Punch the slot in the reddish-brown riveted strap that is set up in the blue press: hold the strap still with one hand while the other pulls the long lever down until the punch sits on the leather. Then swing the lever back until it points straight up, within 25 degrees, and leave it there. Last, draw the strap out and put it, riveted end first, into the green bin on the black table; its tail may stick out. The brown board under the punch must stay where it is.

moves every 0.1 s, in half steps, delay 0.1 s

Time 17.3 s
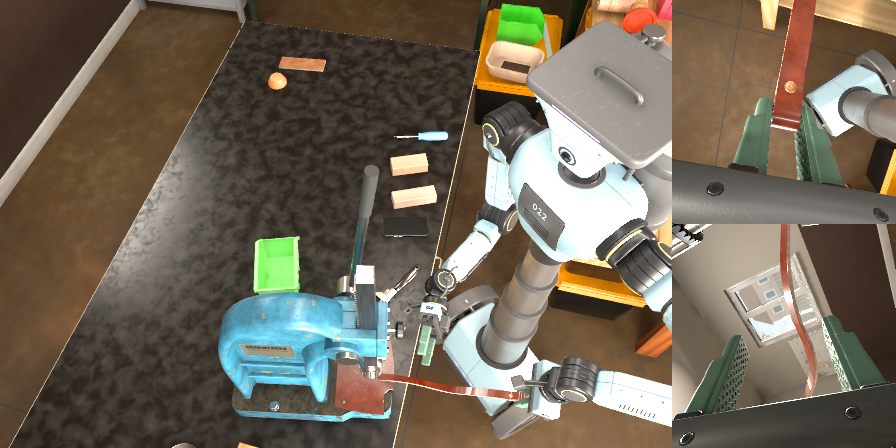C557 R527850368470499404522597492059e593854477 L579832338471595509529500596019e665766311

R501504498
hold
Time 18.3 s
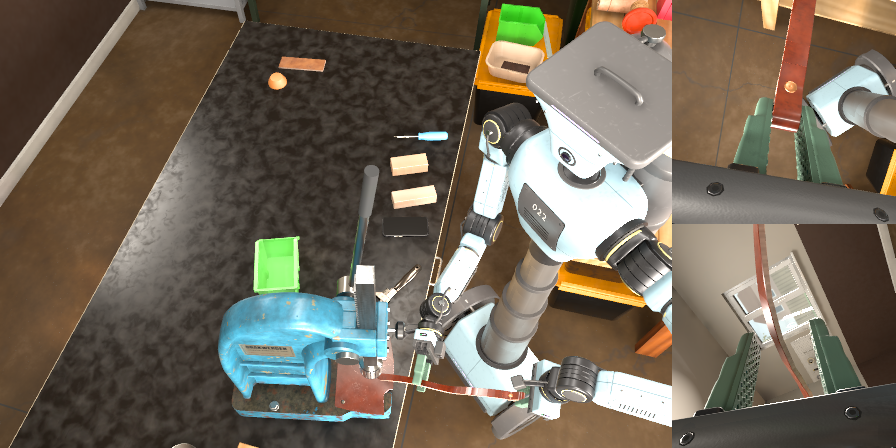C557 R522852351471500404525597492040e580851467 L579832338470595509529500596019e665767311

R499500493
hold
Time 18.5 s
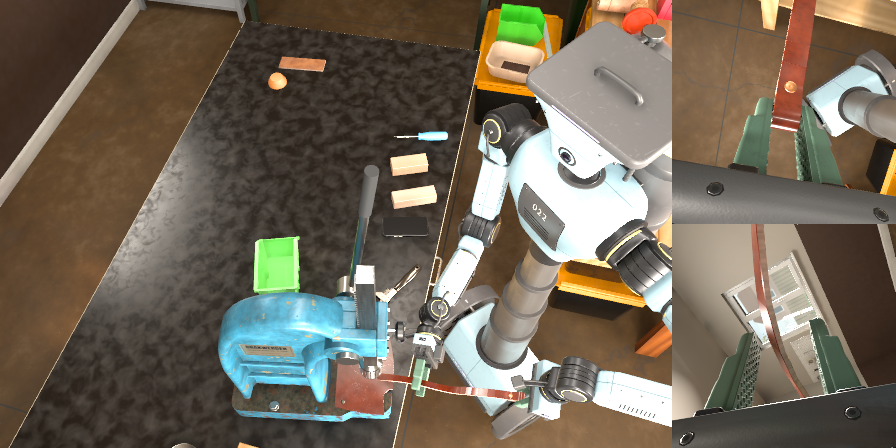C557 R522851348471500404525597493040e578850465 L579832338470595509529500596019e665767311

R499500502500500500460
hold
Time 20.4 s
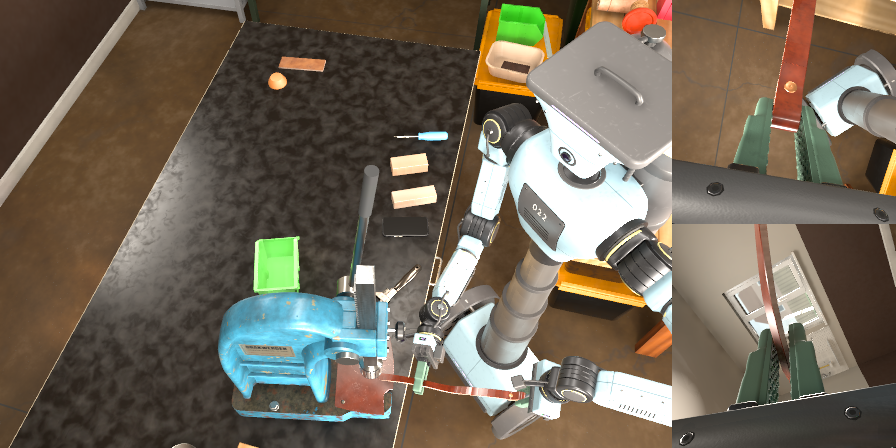C557 R522851349471499404525597492010e577850465 L579832338471595509529500596019e665767311

R500482500495506504500
R501460503489512508500 L500500500500500500526
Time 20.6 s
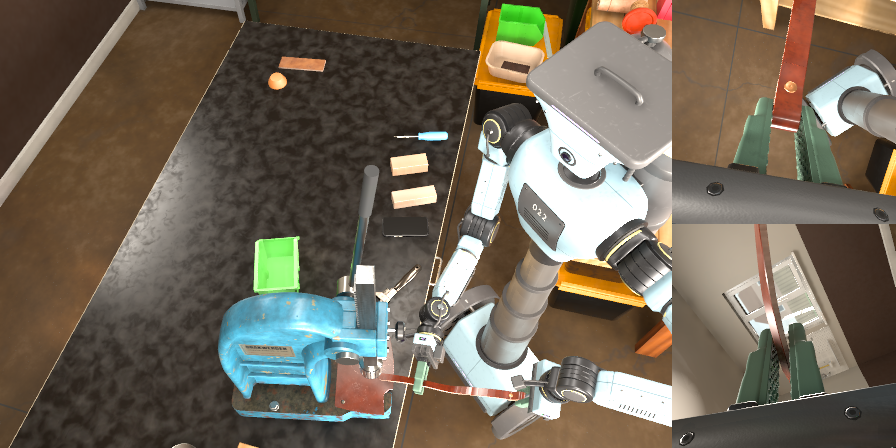C557 R522851349471499404524597491010e577850465 L579832338471595509529500596019e665767311

R503444504483516511500e484502514
R503436504480518512500e438500533
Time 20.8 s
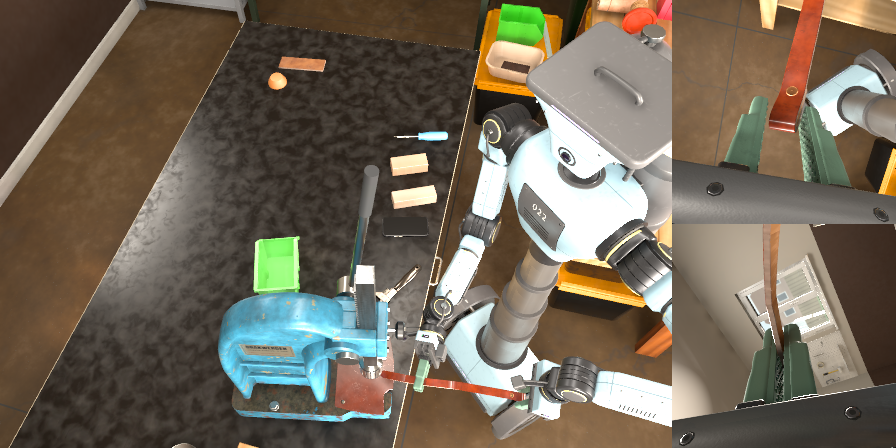C557 R522845349466492406520597485003e578851465 L579832338471595509529500596034e665767311

R500438509482520513500e435496530 L498500499
R503434513483520516500
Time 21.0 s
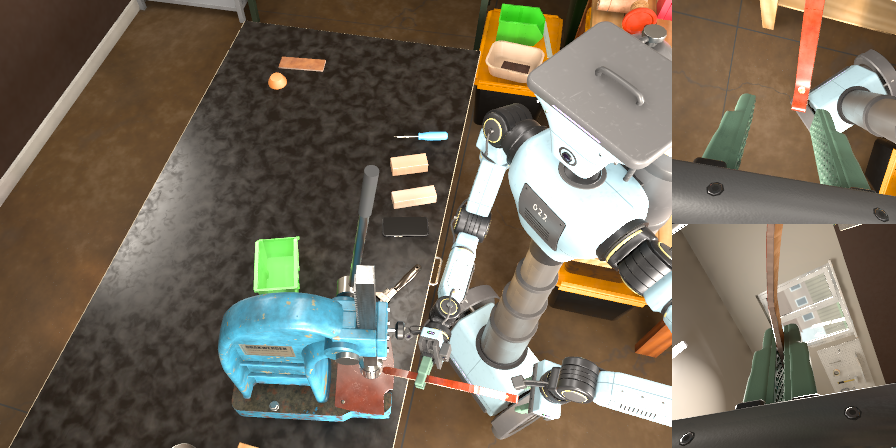C557 R523839350460484410514596477003e572851469 L579832338471595509529500596045e665767311

R508430515486520518500
R511430522492520520500 L504498500498500499500
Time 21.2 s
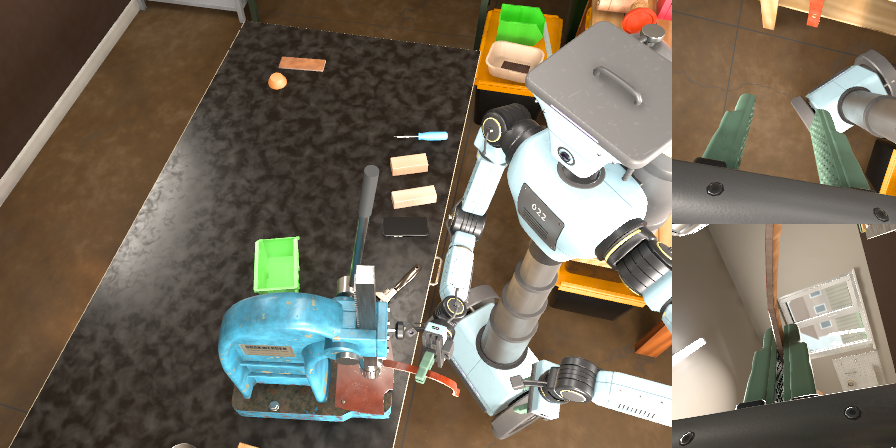C557 R523833351455478413508595471003e569850470 L578832338471595509529500596045e665766311

R510430528496520525500 L504484500498500495500
R510434532501520525500 L505468498497500489503
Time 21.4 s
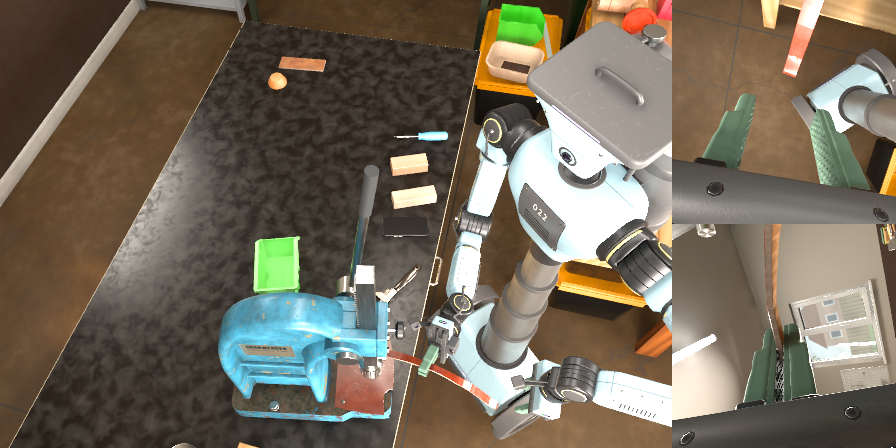C557 R524824354450470419496595468003e573851469 L579832338471595508529500596045e665766311

R511434535505522525500 L508460497496500487500e485494499
R515440537508520524500e573502490 L511458497496500487500e487498498
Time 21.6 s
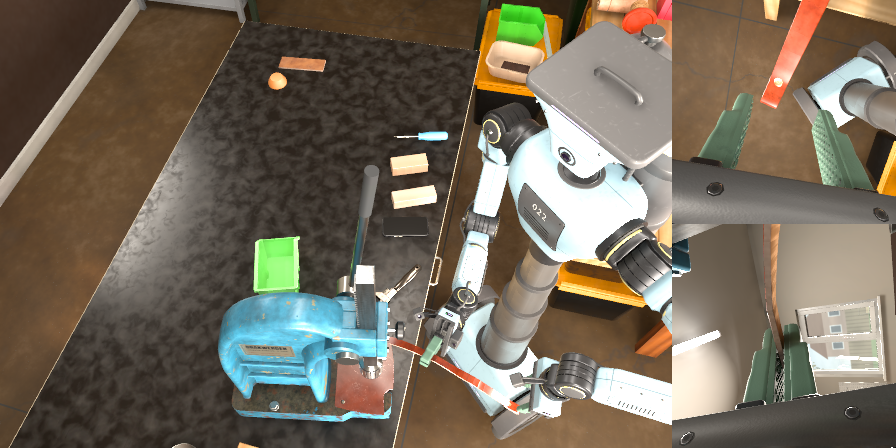C557 R525817358447466422484594470003e579852469 L579827337476597507529500596048e664765310

R516442540512520524500e549502501 L512458495497500485500e485492499
R512444542514520525500e507506517 L509458496496500487500e481486497
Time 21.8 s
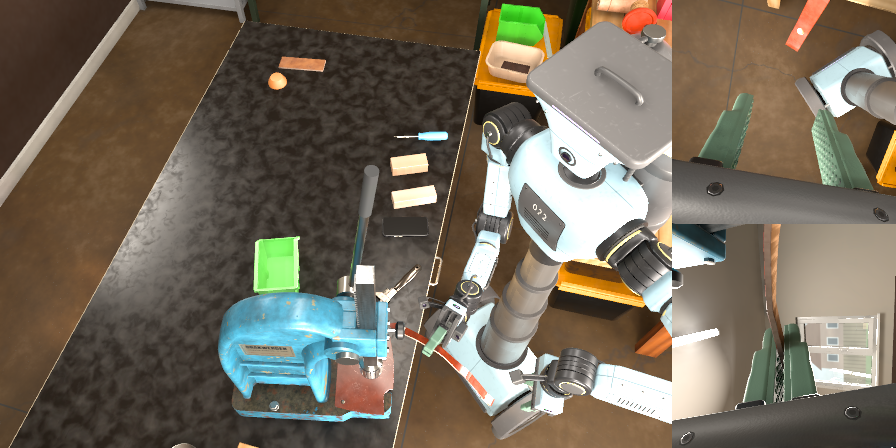C557 R527810362444464425474593475003e588852467 L581823337481598506529500596048e663765310

R508446542516520526500e475508527 L505462498496500487500e482484500
R508448542517522524500e468508526 L504470500497500489503
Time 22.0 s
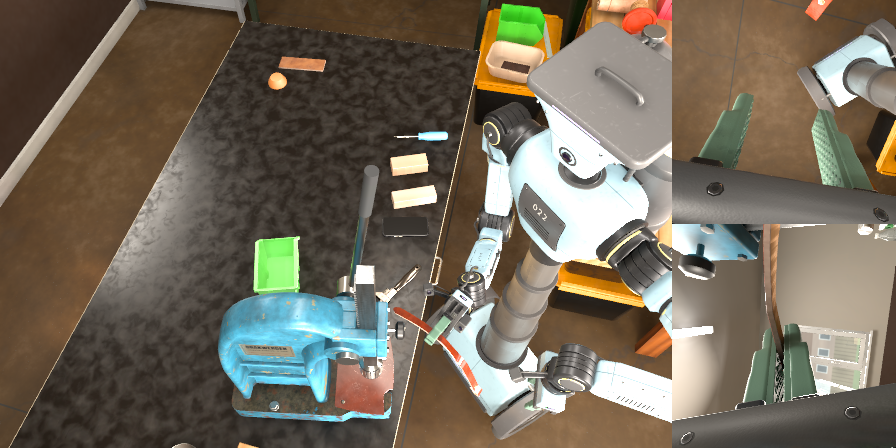C557 R528806365442463427466592480003e589852469 L582819337485599504529500596048e661763310

R510450541516524522500e477504519 L504482500499500493500
R508450540513524523500 L504494497
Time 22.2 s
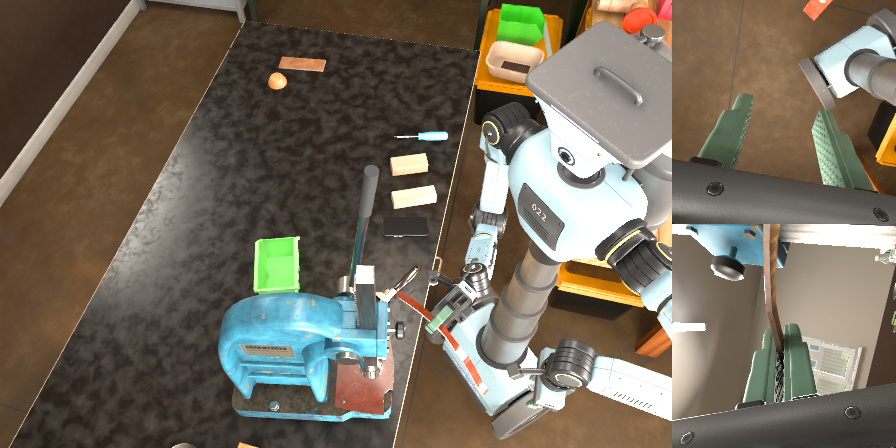C557 R529799371439462430454589491003e586853472 L582815337490599503529500596051e659761310

R504452540512526520500
R499454542511528517500
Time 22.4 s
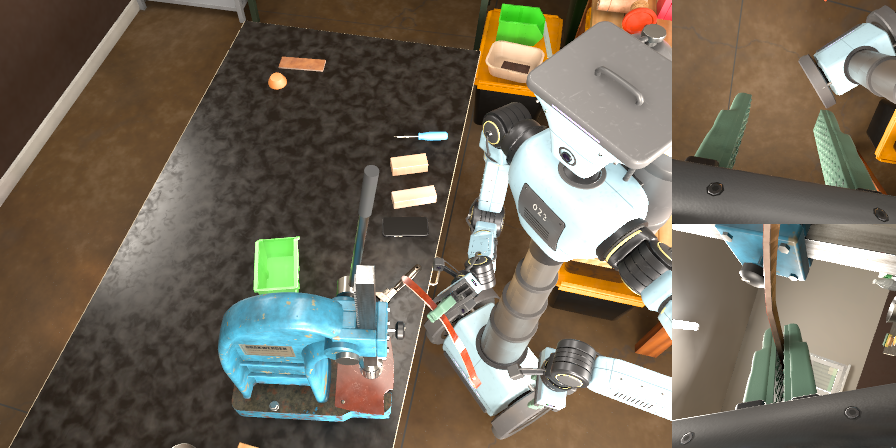C557 R530794376436460434447585500003e584854474 L583815336490599503529500596051e659761310

R497458541510530516500
R493462539509532514500
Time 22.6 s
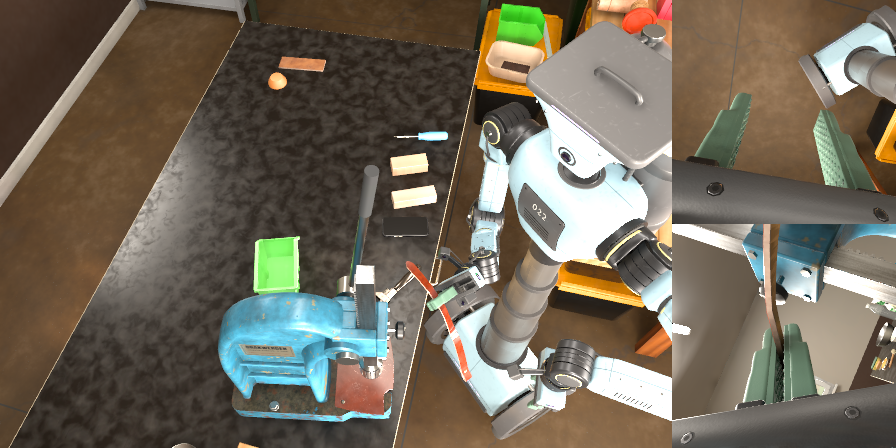C557 R530789380432459440442581510003e584853473 L582815336490599503529500596051e659761310

R487466538506534510500 L500500500
R481472537504534509500
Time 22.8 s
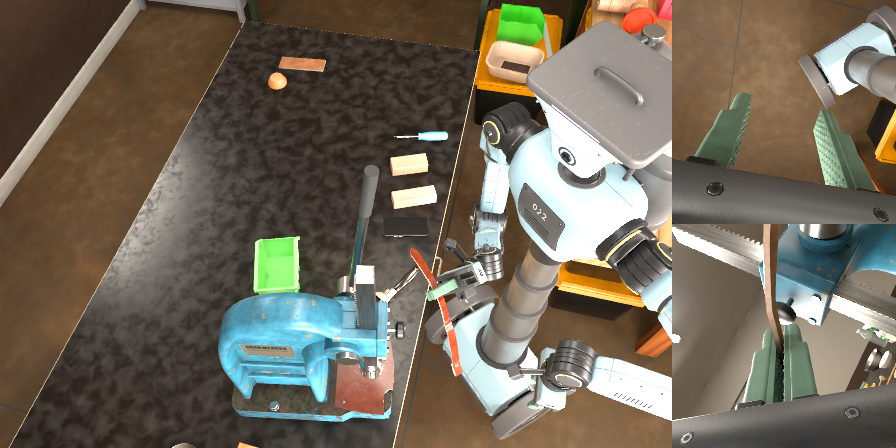C557 R529785385427457447440578520003e585853472 L583815336490599503529500596051e659761310

R466478541504536506500e496496482
R448480549505536503500e466496487
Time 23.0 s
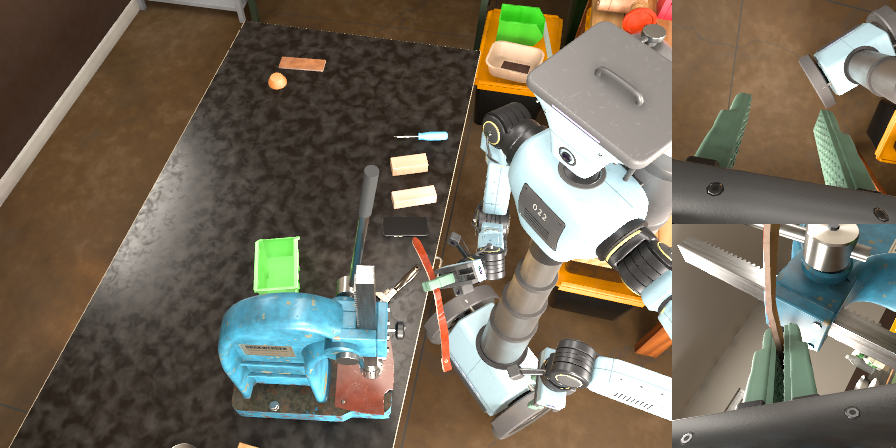C557 R527783388423456454441576526003e587853470 L583815336490599503529500596051e659761310

R429484556508532497500e459496492
R413488559512528495500
